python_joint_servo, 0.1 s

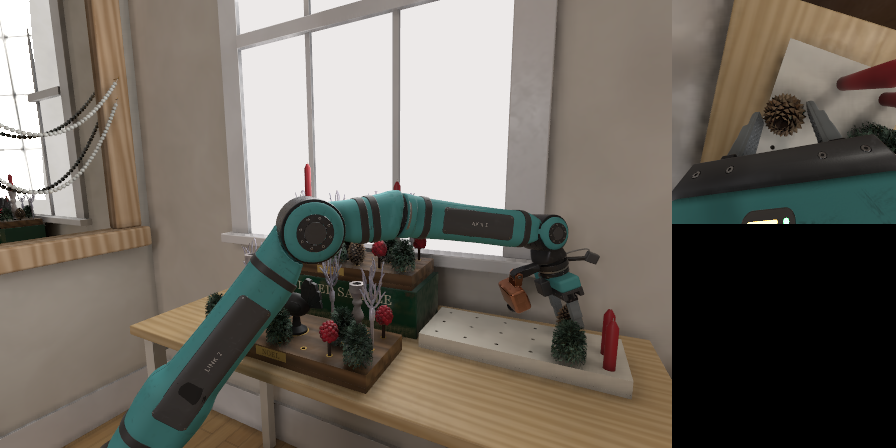R joints 38 34 65 -6 61 -163, 837 -622 80, 21 -27 -94, -79 -61 0, 61. Camera -162 -694 445, 78 60 -15, 61 -79 -2
arm.servo_j([0.656, 0.591, 1.140, -0.101, 1.071, -2.849])
arm.gripper.move(0.061)

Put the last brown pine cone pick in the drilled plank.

arm.servo_j([0.656, 0.591, 1.139, -0.100, 1.073, -2.850])
arm.gripper.move(0.046)
